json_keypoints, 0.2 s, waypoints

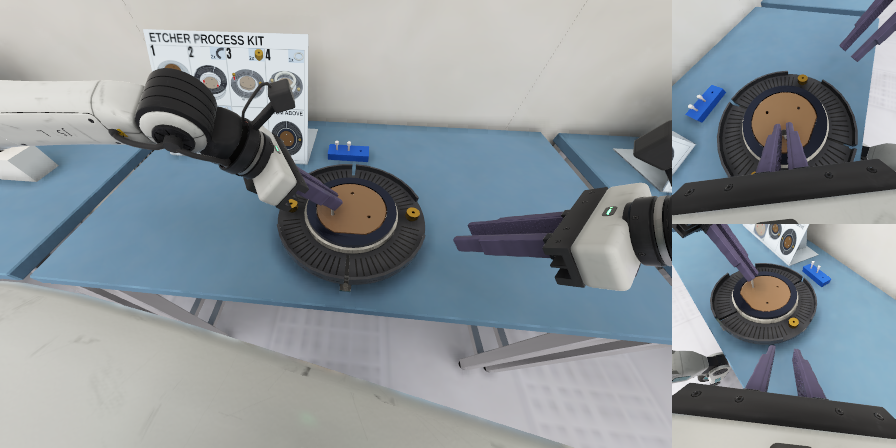R 397 -139 114, 37 53 -77, 82 -57 0, 33. L 427 104 102, 41 -50 -76, -77 -64 1, 9. Camera 142 19 413, 59 16 -79, 26 -97 0
{"right": {"points": [352.8, -202.2, 206.0, 375.0, -123.6, 114.2, 418.3, -153.7, 114.0]}, "left": {"points": [378.3, 164.1, 194.1, 415.8, 94.7, 102.5, 438.5, 113.4, 102.3]}}

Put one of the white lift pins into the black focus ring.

{"right": {"points": [352.8, -202.2, 206.1, 375.0, -123.5, 114.3, 418.3, -153.7, 114.1]}, "left": {"points": [378.3, 164.1, 189.2, 419.3, 97.6, 97.6, 435.0, 110.5, 97.4]}}
